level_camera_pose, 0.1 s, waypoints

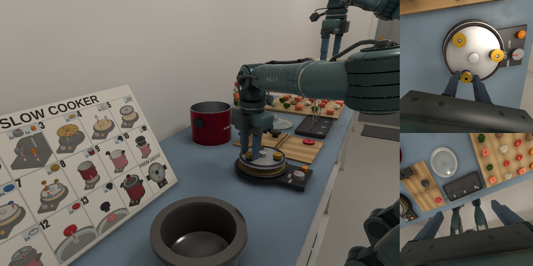R 475 112 967, 0 100 0, 70 0 71, 110. L 125 324 623, -1 100 -1, 55 0 -83, 31. Base. Camera 399, -2 38 92, 100 4 0
R619528492500600500570500571110 L531581406499600499555500417031 B500500500

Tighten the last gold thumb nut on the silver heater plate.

L531581406499600499596501473031 B499500500
